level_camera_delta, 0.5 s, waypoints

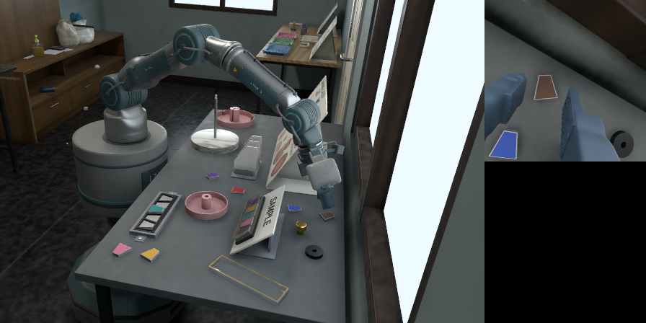R 261 587 947, 37 92 -15, -1 -16 -99, 46. Base. Camera 648, 2 45 89, 100 -5 0

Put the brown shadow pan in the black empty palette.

R508541498500497499500 B500500500
